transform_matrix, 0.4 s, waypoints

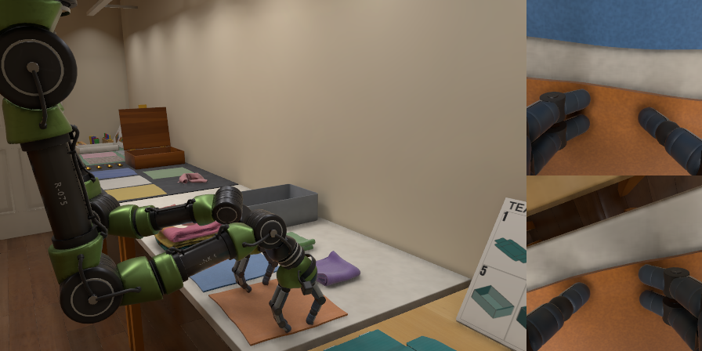R 534 -262 19, 1 0 -100, -98 21 -1, 39, tips 0 -29 145, 12 28 146, -12 28 146. L 543 -47 19, 0 0 -100, 100 0 0, 39, tips 0 28 145, 12 -28 146, -12 -27 146. Base. Camera 54 -1006 538, 47 86 -21, 88 -48 -3
right matrix: -0.208 -0.978 0.007 0.534 -0.978 0.208 0.001 -0.262 -0.002 -0.006 -1.000 0.019; gripper: 0.039; thumb: 0.000 -0.029 0.145; index: 0.012 0.028 0.146; middle: -0.012 0.028 0.146
left matrix: 0.003 1.000 0.000 0.543 1.000 -0.003 0.001 -0.047 0.001 0.000 -1.000 0.019; gripper: 0.039; thumb: 0.000 0.028 0.145; index: 0.012 -0.028 0.146; middle: -0.012 -0.027 0.146
base: 0.000 0.000 0.000

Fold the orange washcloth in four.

right matrix: -0.208 -0.978 0.004 0.534 -0.978 0.208 0.000 -0.263 -0.001 -0.004 -1.000 0.014; gripper: 0.000; thumb: 0.000 -0.006 0.139; index: 0.012 0.009 0.142; middle: -0.012 0.009 0.142
left matrix: 0.003 1.000 0.002 0.543 1.000 -0.003 0.004 -0.047 0.004 0.002 -1.000 0.015; gripper: 0.000; thumb: 0.000 0.007 0.139; index: 0.012 -0.010 0.142; middle: -0.012 -0.009 0.142
base: 0.001 0.000 0.000
